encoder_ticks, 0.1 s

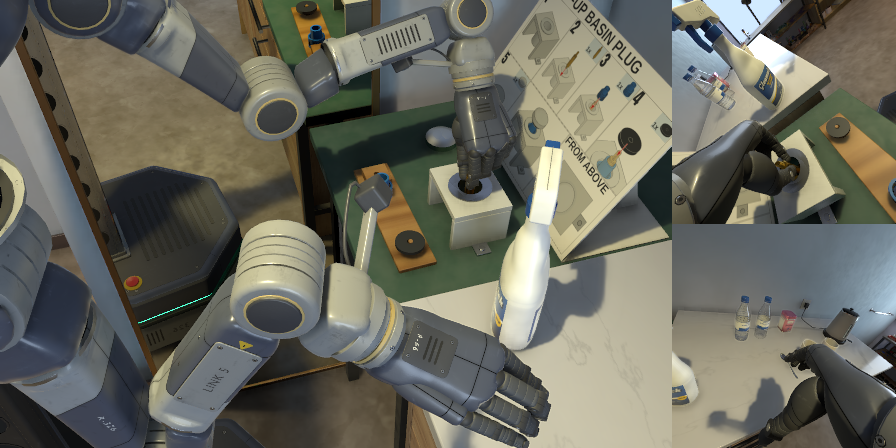R joints 2 21 1 128 -5 -100 30, 473 -214 271, 29 23 -93, 86 -49 14, 96, tips 15 -12 123, 21 106 124, 4 106 125, -13 107 122, -28 104 102. L joints 16 46 0 52 38 -100 -89, 564 232 96, 0 -1 -100, -19 98 -1, 0, tips 18 -36 124, 17 -57 125, 7 -45 63, -10 -43 56, -22 -42 51. Torso joints 702. Base. Camera 350 -560 866, 1 68 -73, 100 -5 -4
2068,2287,2055,3501,1996,915,2385,96,15,-12,123,21,106,124,4,106,125,-13,107,122,-28,104,102,2234,2570,2043,2645,2481,913,1038,0,18,-36,124,17,-57,125,7,-45,63,-10,-43,56,-22,-42,51,702,0,0,2048

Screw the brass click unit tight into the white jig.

2068,2287,2055,3499,1995,916,2385,96,15,-12,123,21,106,124,4,106,125,-13,107,122,-28,104,102,2235,2588,2036,2615,2485,908,1003,1,19,-34,124,16,-59,125,6,-45,63,-10,-43,56,-21,-42,51,702,0,0,2048
